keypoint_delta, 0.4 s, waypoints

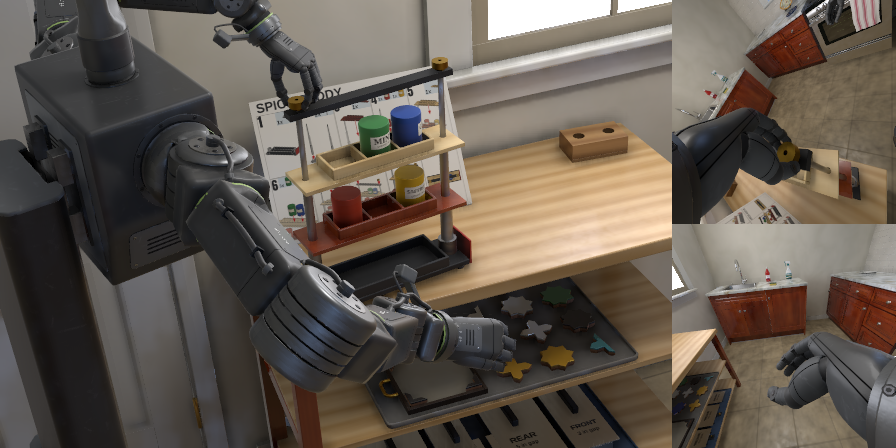R 112 932 1192, 10 71 70, 99 0 -14, 24, tips 13 21 104, 18 58 106, 3 58 105, -11 58 103, -23 60 91. L -140 811 1722, -2 100 1, -92 -2 39, 22, tips 13 -23 104, 18 -58 105, 3 -57 105, -11 -51 102, -23 -53 92. Base. Camera 1234, -5 52 85, 100 9 0

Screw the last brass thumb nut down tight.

R500500500 L499500501534502507473500489t501486496i499511497m500507498r500499500l500499500 B500500500
